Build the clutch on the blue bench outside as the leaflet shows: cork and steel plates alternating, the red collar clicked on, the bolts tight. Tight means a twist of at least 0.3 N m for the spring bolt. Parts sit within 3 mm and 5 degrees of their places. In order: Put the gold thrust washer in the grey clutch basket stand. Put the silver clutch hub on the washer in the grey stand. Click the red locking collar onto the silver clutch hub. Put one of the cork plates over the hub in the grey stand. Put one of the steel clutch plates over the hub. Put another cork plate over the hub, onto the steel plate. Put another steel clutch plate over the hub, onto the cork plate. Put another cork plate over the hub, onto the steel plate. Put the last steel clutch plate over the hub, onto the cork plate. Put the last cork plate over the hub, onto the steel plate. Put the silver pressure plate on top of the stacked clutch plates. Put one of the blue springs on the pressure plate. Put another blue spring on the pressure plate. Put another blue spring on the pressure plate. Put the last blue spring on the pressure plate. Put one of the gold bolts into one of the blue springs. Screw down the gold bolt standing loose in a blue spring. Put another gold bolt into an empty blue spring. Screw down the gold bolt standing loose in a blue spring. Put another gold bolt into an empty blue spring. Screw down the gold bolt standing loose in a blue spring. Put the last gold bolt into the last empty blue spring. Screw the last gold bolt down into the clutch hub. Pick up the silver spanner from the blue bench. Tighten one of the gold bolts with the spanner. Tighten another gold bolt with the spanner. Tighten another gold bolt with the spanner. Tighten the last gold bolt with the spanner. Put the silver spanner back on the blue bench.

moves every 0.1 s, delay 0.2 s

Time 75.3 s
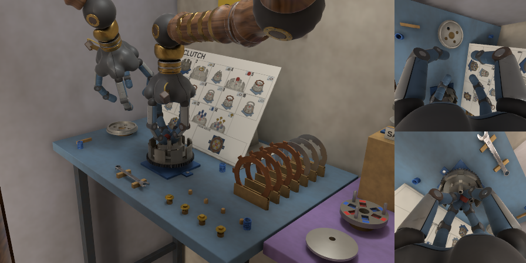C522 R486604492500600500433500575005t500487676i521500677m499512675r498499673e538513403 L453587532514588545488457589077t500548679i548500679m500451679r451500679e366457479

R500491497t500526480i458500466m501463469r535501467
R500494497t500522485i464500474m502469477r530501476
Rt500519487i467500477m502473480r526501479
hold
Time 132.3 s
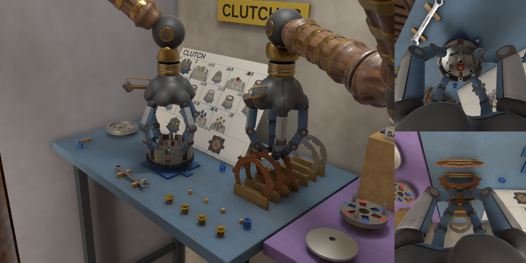C522 R550598459501600500505500600025t500477679i522500679m500522679r478500679e572535357 L486606491500600500432500574096t500558679i558500679m500442679r443500679e403471485

Lr499500500
Li500499500m499500500
Rt500505500i495500500m500495500r505500500 Lm499501500
Lt500497499i496499499m500504499r505500499
Rt500505500i494500500m500495500r505500500 Lt500493499i490500498m500510498r510500498
Rt500505500i494500500m500494500r505500500 Lt500489498i485500497m500515497r515500497
Rt500505500i494500500m500494500r505500500 Li488500498m500511498r511500498
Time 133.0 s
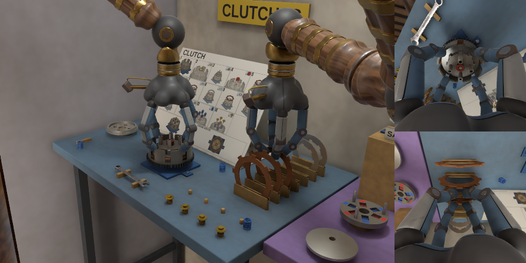C522 R550598459501600500505500600017t500482679i519500679m500519679r481500679e572535357 L486606491500600500432500574094t500557679i557500679m500444679r444500679e403471485

Rt500505500i494500500m500494500r506500500 Lt500505501i507500502m500493502r492500502
Ri493500499m500493499r506500499 Lr488500502
Rt500507496i488500493m501489493r511500494 Lm500490502
Rt500520486i470501478m501470478r529500479
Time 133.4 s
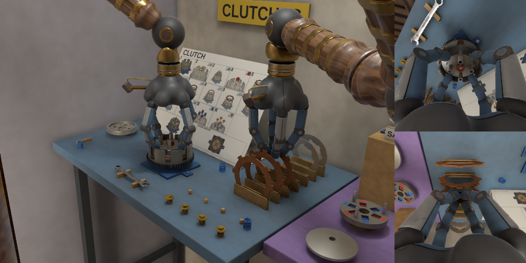C522 R550598459501600500505500600008t500486680i514500680m499514680r486500680e573535357 L486606491500600500432500573082t500552678i550500678m500450678r450500678e403471485

Rt500531475i457501460m501457461r543499461 Lt500503500i505499500m499496500r497500500
R500496499t500532474i455501457m501455458r545499458 L500497498
R500490499i456501459r543499460 L500490498i505499500m499497500
R500483499t500530476 L500481499m500499500
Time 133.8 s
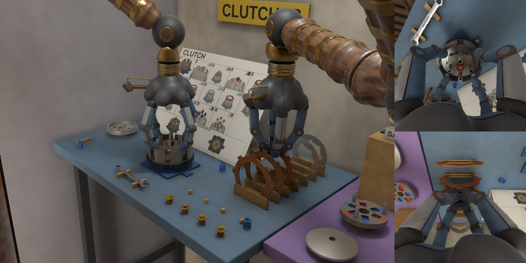C522 R550598459501600500505500600001t500489677i510499678m499511678r489501678e573535357 L486606491500600500432500574094t500557679i555501679m500444679r443500679e403471485

R499477498r543498461e507490506 L499472499t500499500i500499500m500501500r501500500
R495477499503498499500 L499463499496497500500i499500500
R487482500508494498500 L500457499489492499500i498500500e486485500
R474489500515489496500 L500454499484488499500e483491499
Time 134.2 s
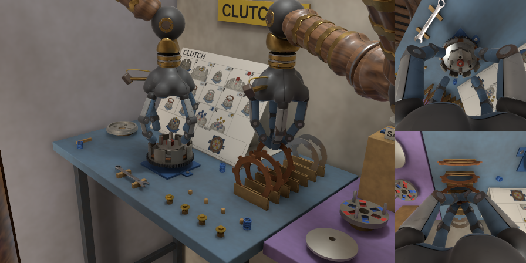C522 R550591459501600501505499600001t500490677i510499678m499510678r489501677e575533357 L486597491500600499432501573095t500558679i558500679m500443679r443500679e400464486

R464493501521484494500 L500454499481486498500e482500498
R458495501525482492500e495520469 L500461499483487498500e486503498
R455497502527481492500e495523467 L499474499488491499500e493504499
R455498502527480493500e495522466 L500486498492495499500e498506500
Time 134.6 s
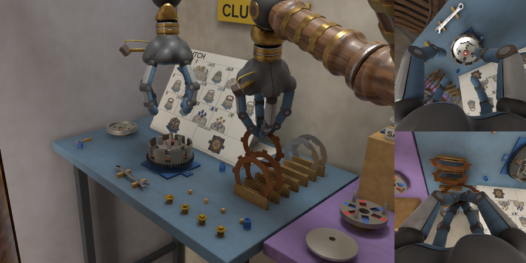C522 R538586461506596526485475596001t500490677i510499678m499510678r489501677e574539346 L486577490505597477420517558094t500557679i557500679m500443679r443500679e391460485

R458496503527480492500e496514466 Le502504500
R457497502527480492500i457502459m502456459r543497460e497511467
R457497502527480493500e498509470
R457498503527480493500e498508474
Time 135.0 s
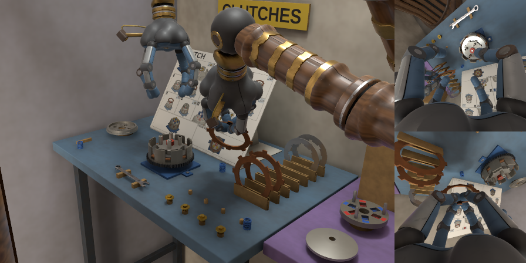C522 R518584464505577564454445570001t500490677i510499678m499510678r489501677e572547332 L486572490507595468417523550094t500557679i557500679m500443679r443500679e390461485

R458499503527481492500e496508478
R461500505525482493500e491508483
R467501508521484495500
R477504510514489496500
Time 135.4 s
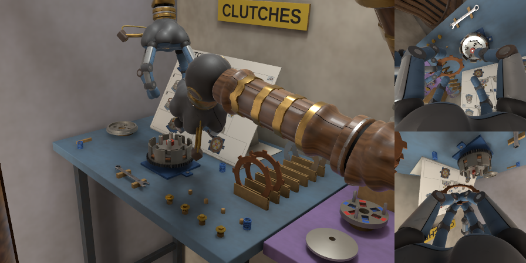C522 R499582467490547588432433529001t500490677i510499678m499510678r489501677e569551322 L486572490507595468417523550094t500557679i557500679m500443679r443500679e390461485

R489505510507495498500
R497504508i457503460r543496460
hold
hold
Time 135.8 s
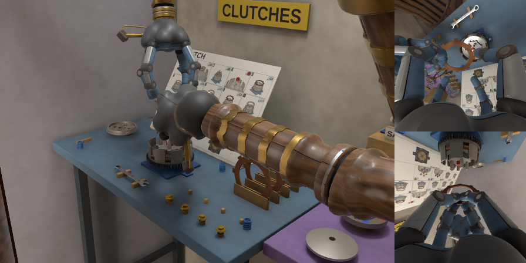C522 R490582472480532593426433507001t500490677i510499678m499510678r489501677e564553322 L486572490507595468417523550094t500557679i557500679m500443679r443500679e390461485

R500500498
hold
L501501498t500506500i506500500m500494500r494500500
L501506496498500500500t500512500i512500500m500488500r488500500
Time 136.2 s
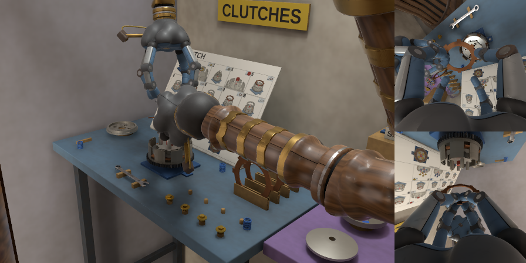C522 R490583473480532593426433507001t500490677i510499678m499510678r489501677e564554322 L486572490507595468417523550094t500557679i557500679m500443679r443500679e390461485

L501510494497500499500t500515500i515500500m500485500r485500500
L501511494497499499500t500510500
L501512494497499499500
L501515492
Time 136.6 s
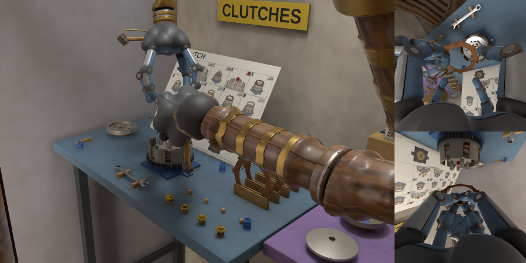C522 R490583473480532593426433507001t500490677i510499678m499510678r489501677e564554322 L486575488508593465417526549120t500570679i569500679m500431679r431500679e390466485

L501515492
L502513493
Ri457504460m503456459r543495460 L502509495e506505500
L501503497
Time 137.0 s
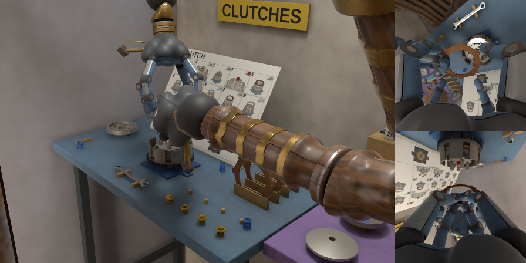C522 R490583473480532593426433508001t500490677i510499678m499510678r489501677e564554322 L487582486509593463417527548125t500572679i572500679m500428679r428500679e391471484

hold
hold
hold
Lt500494500i494500500m500506500r506500500
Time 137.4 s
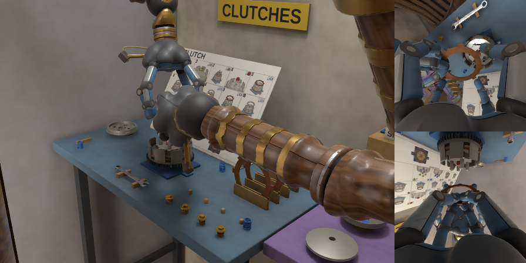C522 R490583473480532593426433507001t500490677i510499678m499510678r489501677e563554322 L487584485509593463417527548125t500572679i572500679m500428679r428500679e391471484

Lt500489500i489500500m500511500r511500500
Lt500488500i488500500m500512500r512500500
Lt500488500i488500500m500512500r506500500
Lt500496499i494500499m500506499r506500499
Rr543494460 Lt500493499i490500498m500510498r511500498
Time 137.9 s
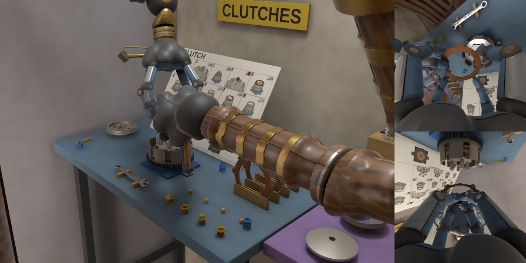C522 R490583473480532593426433508001t500490677i510499678m499510678r489501677e564553322 L487584485509593463417527548104t500561679i562500679m500438679r438500679e391471484

Li489500498m500511498r513500498
Lt500493499i488500498m500512498r514500498
Li487500497m500513497r515500497
Lt500492498i485500497m500515497r516500497
Lt500491498i484500497m500516497r518500497
Rt500516490i475503483m502475483r525497483 Lt500490497i483500496m500517496r519500496
Rt500501500i499500500m500499500r501500500 Lt500489498i481500496m500519496r520500496
Rt500499500i501500500m500501500r499500500 Lt500488497i480500495m500520495r522500495
R501499499t500499499i501500499m500501499r499500499
Rt500499499i501500499m500501499r499499499 Lt500486496i478500494m501522494r524499494
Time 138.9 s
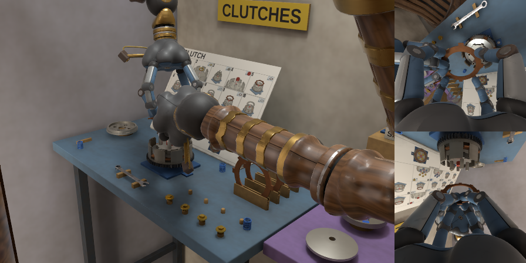C522 R490583473480532593426433508006t500487678i512499679m499513679r487501679e564553322 L487584485509593463417527548097t500558679i559500679m499441679r439501679e391471484

Rt500498499i501500499m500501499r499499499 Lt500485496i476500494m500523494r525499494
Rt500492500i509501500m501507500r494499500 Lt500484496i475500493m500525493r527500493
Rt500491500i510501500r492499500
Rt500493501m501506501 Lt500482495i473500492m500527492r529500492
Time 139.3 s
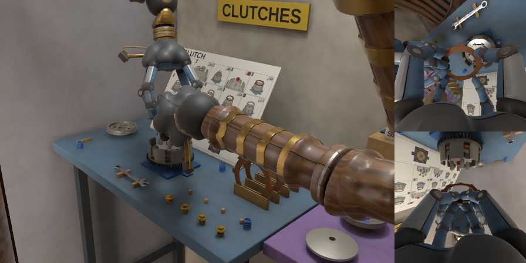C522 R490583473480532593426433507012t500484677i515499678m499515678r485500678e564553322 L487584485509593463417527548097t500558679i559500679m500441679r439500679e391471484

Rt500498501i503501501r497500501 Li471500492m500528492r530500492
Rt500501501r499500501 Lt500481494i470500491m500529491r531500491
Lt500480494i469500490m500531490r533500490
Rm500501500
hold
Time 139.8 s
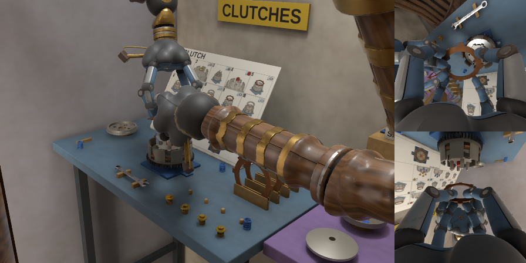C522 R490583473480532593426433507023t500478679i522500679m500521679r478500679e564553322 L487584485509593463417527548097t500558678i559500679m500441679r439500679e391471484

hold
R501497493
R503494486
R506491477
R509490472 L500499498501500500500
R515492477497503501500 L500502499503502501500
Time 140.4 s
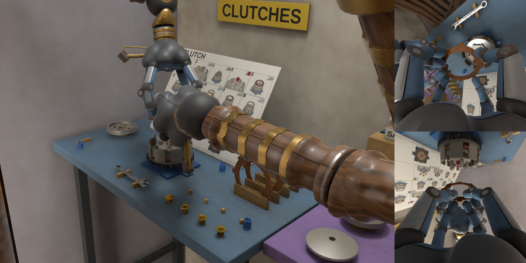C522 R490581469480532593426433507023t500479679i522500679m500521679r478500679e566552318 L487584485509593463417527548097t500558678i559500679m500441679r439500679e391471484

R522495486492506503500 L500506501506504501500
R535500498485510504500 L500513504512508501500
R546504509479515506500 L498519506517512502500
R553505515476518507500 L498522505519513503500e521486503
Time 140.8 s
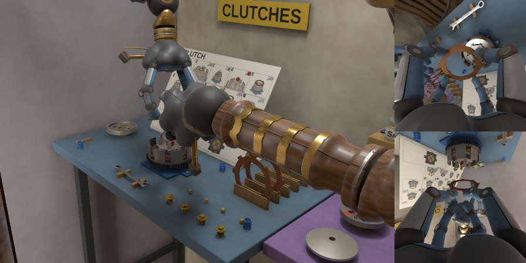C522 R498579461485539591429432518023t500479679i522500679m500522679r478500679e574547315 L487586486507595469419523554097t500558678i559500679m500441679r439500679e393469485

R557505516474519507500 L498521505519512503500
R557505516473519508500 L499514503514509502500
R557505516473519508500e510476548 L499507501509506501500
R557506516473520507500e509472551 L499503500
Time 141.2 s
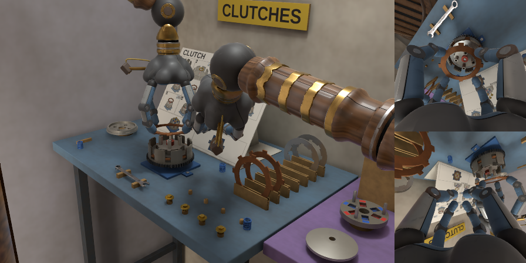C522 R523583467501569573447439559023t500479679i522500679m500522679r478500679e580541331 L486596490500600495430504571097t500558678i559500679m500441679r439500679e401464486

R557506517474520507500e506470553
R554506517475518507500
R552505516477517507500
R547504514479516506500
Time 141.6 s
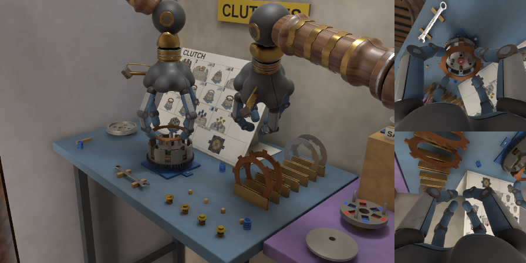C522 R549587473507592539476464590023t500479679i522500679m500522679r478500679e583528352 L486597491499600500433500574097t500558678i559500679m500441679r439500679e402464486

R542504512481514505500
R533503509485511504500
R523501505491508502500
R513500502495504500500
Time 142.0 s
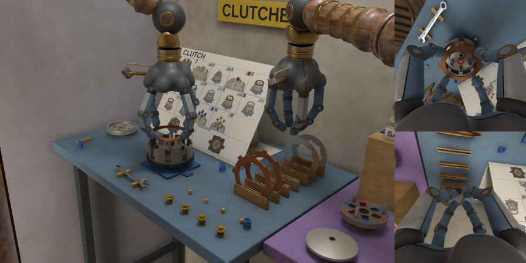C522 R568590478502600507499493600023t500479679i522500679m500522679r478500679e580517370 L486597491499600500433500574097t500558678i559500679m500441679r439500679e402464486

hold
hold
hold
hold
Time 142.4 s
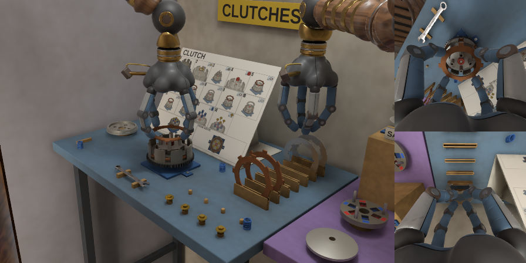C522 R573590479500600500505500600023t500479679i522500679m500522679r478500679e579514374 L486597491499600500433500574097t500558678i559500679m500441679r439500679e402464486

R501504499500501500500t500499500i501500500m500501500r499500500 L501504499500501499500
R500509498 L501508500
R500515498e495502504 L500510500
R499518499e494502504 L500510499
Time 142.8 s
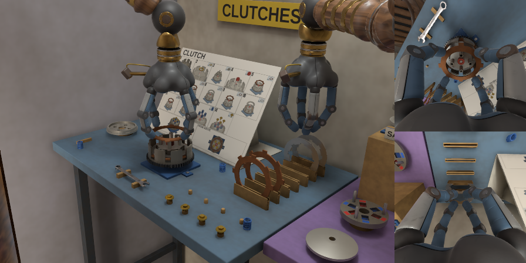C522 R573592479501600500505500600024t500478679i522500679m500522679r478500679e578515374 L486599491500600500433500574097t500558678i559500679m500441679r439500679e402466486

R500517499 L500510498
R500514498 L500510498
R499507498 L500509498
L500506499
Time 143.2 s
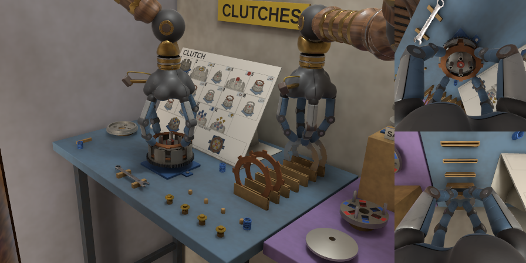C522 R573599479501600500505500600025t500478679i523500679m500522679r477500679e577517375 L486603491500600500433500574097t500558678i559500679m500441679r439500679e403469485

L500503499
hold
hold
Li469500491
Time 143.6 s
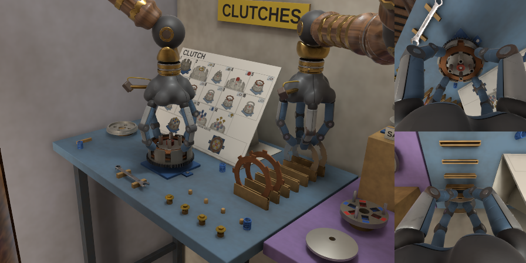C522 R573601479501600500505500600025t500478679i523500679m500522679r477500679e576517375 L486606491500600500433500574097t500558679i559500679m500441679r439500679e403471485

Lt500486496i477500494m500523494r525500494
Lt500497499i492500498m500507498r510500498
Lt500505500i503500500m500496500r499499500
R500499498 Lt500506500i505499500m500495500r497499500
Lt500506501i505499500m500493500
Lt500504501i505499500m500496500r496499500
Lt500503500i502500500m500499500
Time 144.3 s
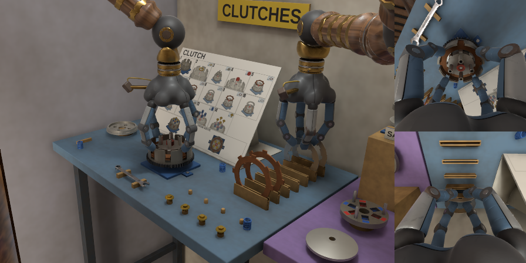C522 R573601479501600500505500600025t500478679i523500679m500522679r477500679e576517374 L486606491500600500433500574107t500563679i563500679m500437679r438501679e403471485

Lt500502500i500500501
Lt500501500i499500500r499499500
Lt500497500i496500500m500504500r504499500
Lt500491499i489500499m500511499r511500499
Lt500487498i483500497m500517497r518500497
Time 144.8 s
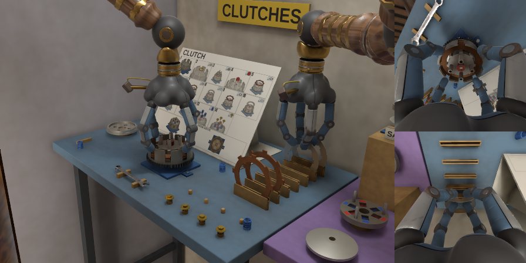C522 R573601479501600500505500600025t500478679i523500679m500522679r477500679e576517374 L486606491500600500433500574109t500566679i564500679m500437679r436500679e403471485

Rt500503500i497500500m500498500r503500500 Lt500492498i490500498m500509498r511500498
Rt500505500i495500500m500495500r505500500 Lt500499500i499499500m501500500r501499500
Rr505500500 Lt500504502i508500502m500491502r492500502
Rt500505500i495500500m500495500r505500500 Lt500510502i515500502m500487502r487500502
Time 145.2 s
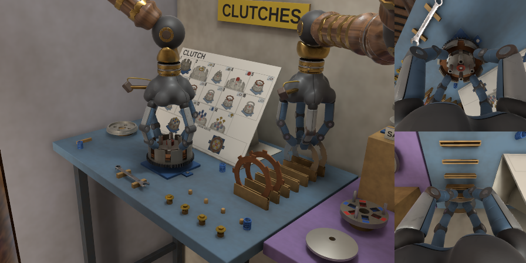C522 R573601479501600500505500600021t500480679i521500679m500521679r479500679e576517374 L486606491500600500433500574086t500555677i551500677m500449677r449500677e403471485

Rt500505500i495500500m500495500r505500500 Lt500510501i515499501m500488501r487499501
Rt500505500i495500500m500495500r505500500 Lt500508501i512499501m500493501r489499501
Rt500505500i494500500m500495500r506500500 Lt500505500i503499500m500498500r493499500
Rt500503500i494500500m500494500r506500500 Lt500501500i498500500
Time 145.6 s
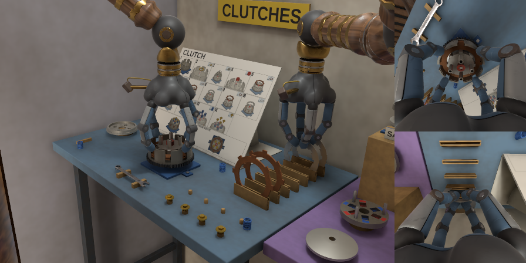C522 R573601479501600500505500600009t500486679i515500679m500515679r485500679e576517374 L486606491500600500433500574110t500566679i566500679m500436679r435501679e403471485

Rt500499499i496500499m500499499r501500499 Lt500498500i496500500r502500500
R500498498t500510494i485500491m501485491r516499490 L500497499t500497500r504500500
R500493498t500524484i468500475m501467475r534499474 L500491499t500497500
R500485499t500534474i455500458m501455459r546499458 L500483499
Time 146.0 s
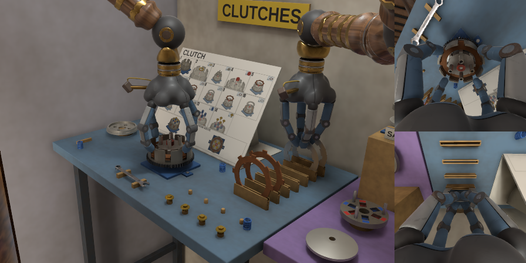C522 R573600479501600500505500600004t500488678i511500679m499512679r488500679e576517374 L486606491500600500433500574110t500565679i564500679m500436679r435500679e403471485

R499477499t500533474i455500458m501455458r546499457 L500474499
R495474497502499500500i456500459m501456459r545499458 L500466498498498500500e494483501
R486478495506495499500t500531475m501456460r545499459 L499460499492493499500e488485500
R475484493510492497500 L499456499486489499500e485490500
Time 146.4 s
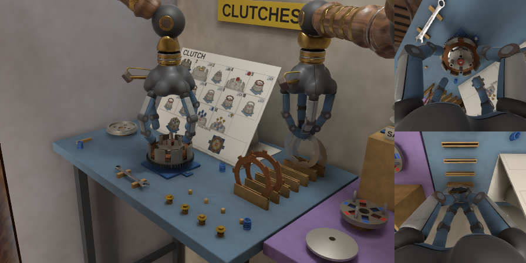C522 R572592479501600501505499600000t500490677i510500678m499510677r489501678e579516373 L486596491500600499432501574108t500564679i564500679m500436679r436500679e401464486

R462488491515488496500e508521472 L499457499482487499500e484498499
R454491490519485496500e506524466 L500461499482487498500e486504498
R449489490522483495500e502524462 L500469500486489498500
R444490487523482495500e498529461 L500481499490493499500
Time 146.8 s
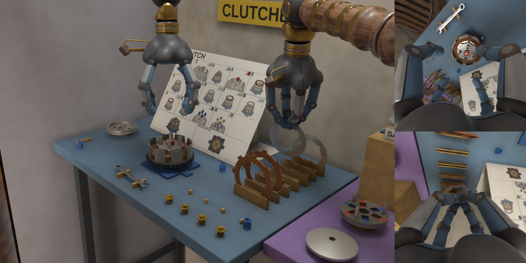C522 R557586477505597523487477597000t500491677i510500678m499510677r490501678e583523360 L486577490504597477420517558108t500564679i564500679m500436679r436500679e392460485

R442489487524482495500e495528462 L500490499495497500500
R442489488525481495500e493526463 L500497499498499500500
R443489489525481495500e491524464
R443490489525481495500e490522466
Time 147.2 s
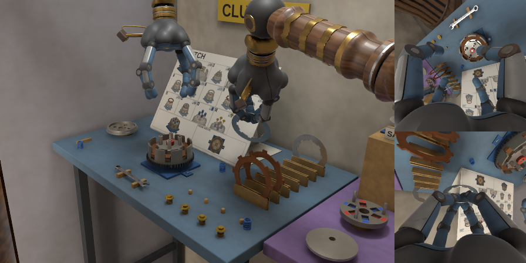C522 R532581474502582557459449575000t500491677i510500678m499510677r490501678e581535343 L486572490507595468417523551108t500564679i564500679m500436679r436500679e390461485

R443491488525481495500e489520469
R444493488525482494500e487519471
R451499490523484494500e484518474
R459506492521487494500
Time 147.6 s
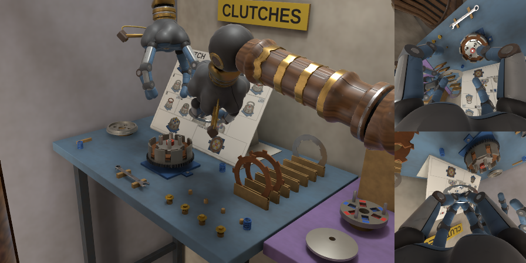C522 R506576470489556582437432538000t500491677i510500678m499510677r490501678e575545329 L486572490507594468417523550108t500564679i564500679m500436679r436500679e390461485

R470514497517491494500
R479519502513494495500
R488516507508497497500t500531476r545498459
R494510508
